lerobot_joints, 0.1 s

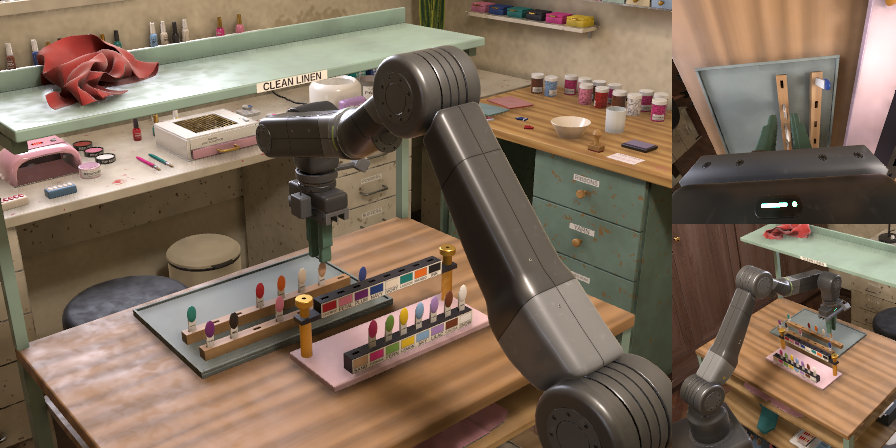R joints -17 51 53 0 76 90, 694 125 88, 0 0 -100, -96 -29 0, 19. Torso joints 406. Base. Camera -573 523 706, 87 -29 -39, -33 -94 -3
{"j1.pos": -16.9, "j2.pos": 51.0, "j3.pos": 52.6, "j4.pos": -0.1, "j5.pos": 76.3, "j6.pos": 90.0, "grip.pos": 18, "t1.pos": 405.8, "forward.pos": 0.0, "left.pos": 0.0, "turn_left.pos": 0.0}

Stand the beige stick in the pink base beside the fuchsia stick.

{"j1.pos": -17.0, "j2.pos": 51.3, "j3.pos": 53.2, "j4.pos": -0.1, "j5.pos": 75.4, "j6.pos": 90.1, "grip.pos": 18, "t1.pos": 405.7, "forward.pos": -0.1, "left.pos": 0.0, "turn_left.pos": 0.0}
